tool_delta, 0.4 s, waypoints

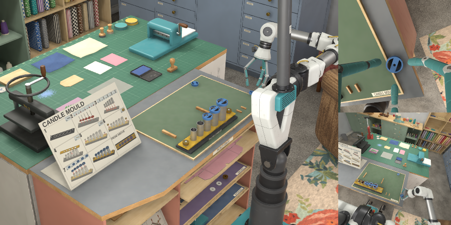R 451 1362 2321, -18 96 -22, 98 17 -7, 62, tips 0 -37 199, 33 18 199, -32 19 199. Base. Camera 2275, 0 55 83, 100 -1 0

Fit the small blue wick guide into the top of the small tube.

R500499506500501500494t500504500i497498500m503498500 B500500500
